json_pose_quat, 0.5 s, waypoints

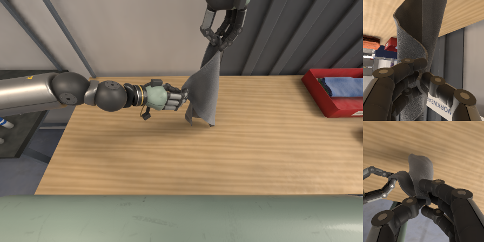R 518 -94 1290, 10 -2 -100, 33 -94 5, 0, tips 0 -5 143, 23 2 145, 0 12 148, -23 2 144. L 482 2 1121, 46 -76 -46, 86 52 0, 1, tips 0 6 143, 23 -4 145, 0 -13 147, -23 -5 144. Base. Head 0 57. Camera 124 2 1508, 54 0 -84, 0 -100 0
{"right": {"position": [0.518, -0.094, 1.290], "rotation": [0.016, 0.985, 0.167, 0.046], "gripper": 0.000, "thumb": [0.000, -0.005, 0.143], "index": [0.023, 0.002, 0.145], "middle": [0.000, 0.012, 0.148], "ring": [-0.023, 0.002, 0.144]}, "left": {"position": [0.482, 0.002, 1.121], "rotation": [0.451, 0.421, 0.745, -0.253], "gripper": 0.001, "thumb": [0.000, 0.006, 0.143], "index": [0.023, -0.004, 0.145], "middle": [0.000, -0.013, 0.147], "ring": [-0.023, -0.005, 0.144]}, "base": [0.000, 0.000, 0.000], "head": [0.000, 1.000]}

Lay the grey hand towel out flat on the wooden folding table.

{"right": {"position": [0.514, -0.095, 1.289], "rotation": [0.009, 0.999, 0.016, 0.041], "thumb": [0.000, 0.001, 0.140], "index": [0.023, 0.003, 0.145], "middle": [0.000, 0.003, 0.144], "ring": [-0.023, 0.003, 0.144]}, "left": {"position": [0.488, 0.020, 1.130], "rotation": [0.400, 0.503, 0.712, -0.283], "gripper": 0.000, "thumb": [0.000, -0.001, 0.140], "middle": [0.000, -0.003, 0.144], "ring": [-0.023, -0.006, 0.145]}, "head": [-0.007, 0.999]}
